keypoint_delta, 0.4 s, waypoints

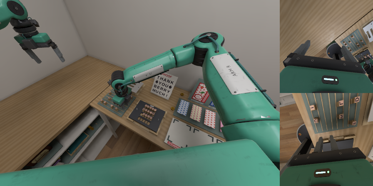R -92 496 320, 1 100 -1, 50 0 87, 25. L -478 265 458, 0 100 0, 99 0 12, 110. Camera 563, 0 76 65, 100 0 0

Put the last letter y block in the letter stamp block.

R357514553499499501499499501 L501500500499499499499499499
